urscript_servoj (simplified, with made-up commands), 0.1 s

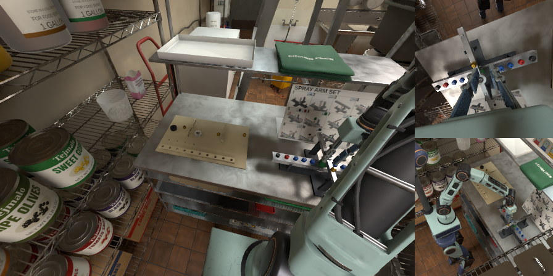R joints 17 25 -16 102 9 53 146, 445 -244 172, 1 0 -100, 6 100 0, 30. Torso joints 424. Base. Camera -4 154 678, 65 16 -75, 24 -97 0
servoj([0.3049, 0.4356, -0.2848, 1.7877, 0.1499, 0.9336, 2.5444])
rq_move(200)
set_torso([0.424])
set_base([0.000, 0.000, 0.0000])

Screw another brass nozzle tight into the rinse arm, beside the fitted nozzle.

servoj([0.2886, 0.4508, -0.1802, 1.7936, 0.1131, 0.8963, 2.2578])
